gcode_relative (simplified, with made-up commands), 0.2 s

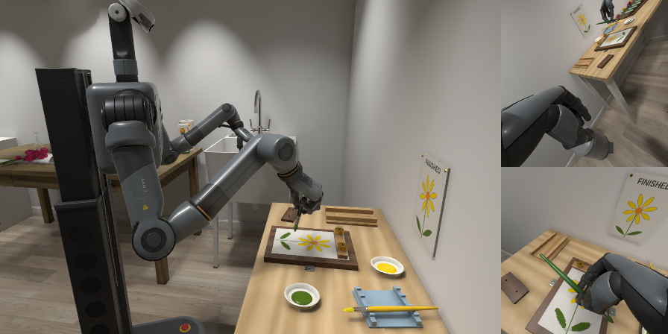R 509 -251 138, -2 46 -89, 91 -36 -21, 6, tips 17 35 124, 25 59 124, 6 57 125, -14 43 57. L 491 362 140, 0 -1 -100, -64 77 -1, 14, tips 16 -31 124, 25 -62 125, 6 -62 125, -14 -62 121. Base. Camera 176 -990 487, 23 93 -28, 97 -24 -2

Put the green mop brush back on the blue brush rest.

T1 G91 G1 X5.2 Y-20.3 Z-4.8 A-3.0 B1.7 C-7.2 S0.0
T2 G91 G1 X0.0 Y0.0 Z0.0 A0.0 B0.0 C0.0 S13.9
